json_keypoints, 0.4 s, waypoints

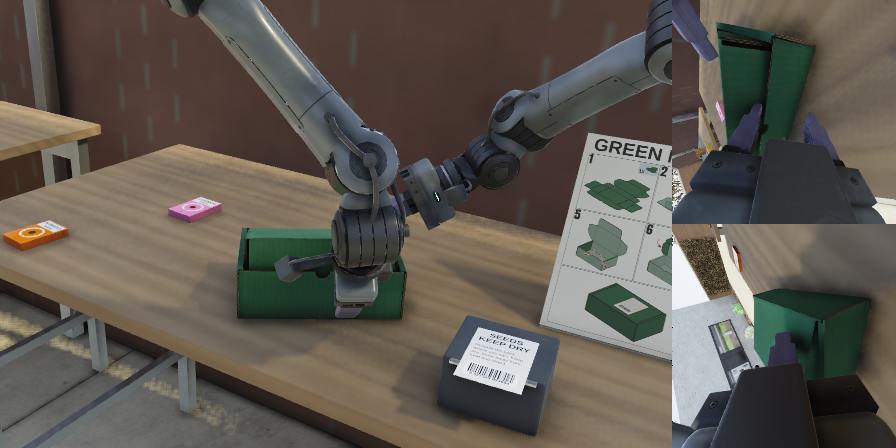R 510 -86 109, 10 86 -50, -5 -49 -87, 0. L 370 -15 69, 71 -7 -70, -70 7 -71, 60. Base. Camera -460 188 525, 90 -20 -39, -20 -98 5
{"right": {"points": [498.2, -189.3, 168.5, 510.6, -80.8, 117.7, 509.6, -90.6, 100.4]}, "left": {"points": [285.8, -6.8, 154.0, 342.4, -12.4, 41.0, 398.6, -18.4, 97.8]}, "base": [0.0, 0.0, 0.000]}

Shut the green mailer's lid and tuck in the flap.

{"right": {"points": [492.7, -187.6, 159.9, 505.0, -79.3, 108.6, 504.0, -89.3, 91.3]}, "left": {"points": [279.6, 20.7, 196.6, 340.5, 14.9, 91.4, 371.2, 11.5, 117.0]}, "base": [0.1, -0.1, 0.000]}
